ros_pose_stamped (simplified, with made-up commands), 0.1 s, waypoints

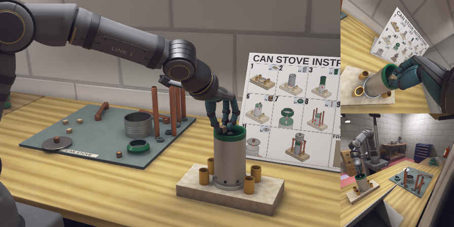R 444 -357 182, 8 -4 -100, 88 -47 9, 11, tips 13 26 105, 18 49 107, 4 50 105. Base. Camera -420 -670 573, 83 43 -36, 44 -90 -5
pose: {position: {x: 0.4438, y: -0.3570, z: 0.1815}, orientation: {x: 0.857, y: 0.514, z: 0.024, w: 0.036}}
gripper: {position: 0.0110}
thumb: {thumb_x: 0.0131, thumb_y: 0.0258, thumb_z: 0.1050}
index: {index_x: 0.0182, index_y: 0.0487, index_z: 0.1066}
middle: {middle_x: 0.0038, middle_y: 0.0501, middle_z: 0.1046}
base: {forward: 0.0000, left: 0.0000, turn_left: 0.000}

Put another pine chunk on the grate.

pose: {position: {x: 0.4438, y: -0.3570, z: 0.1965}, orientation: {x: 0.857, y: 0.514, z: 0.023, w: 0.035}}
gripper: {position: 0.0161}
thumb: {thumb_x: 0.0131, thumb_y: 0.0233, thumb_z: 0.1051}
index: {index_x: 0.0182, index_y: 0.0516, index_z: 0.1066}
middle: {middle_x: 0.0038, middle_y: 0.0536, middle_z: 0.1046}
base: {forward: 0.0000, left: -0.0005, turn_left: 0.000}
